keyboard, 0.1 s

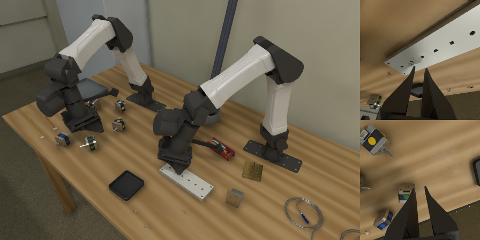R -284 578 685, 13 99 -3, 63 -10 -77, 18. L -5 634 544, -37 93 -1, 2 -1 -100, 18. Camera 676, 0 62 78, 100 1 0

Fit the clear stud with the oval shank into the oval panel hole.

R> d20 f7 s8 i1 e4 l2 L> d10 r8 s18 q3 l1
